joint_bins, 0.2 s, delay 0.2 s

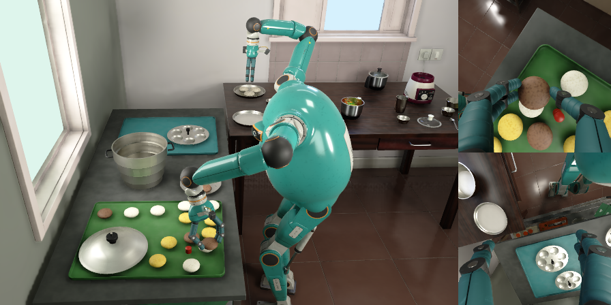R joints 75 134 -26 127 -42 99 122, 244 -365 331, 0 0 -100, 0 100 0, 126, tips 0 -75 146, 12 74 147, -12 74 147. L joints 78 116 -85 112 -86 80 57, 268 565 69, -29 20 -94, 73 68 -8, 46, tips 0 32 145, 12 -29 146, -12 -33 147. Torso joints 441. Base. Camera 52 1617 1046, 13 -85 -51, -99 -16 2

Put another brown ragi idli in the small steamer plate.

128 128 128 128 128 128 128 255 128 128 128 128 128 128 128 128 128 132 111 139 147 121 138 139 62 128 128 128 128 128 128 128 128 128 128 128 128 128
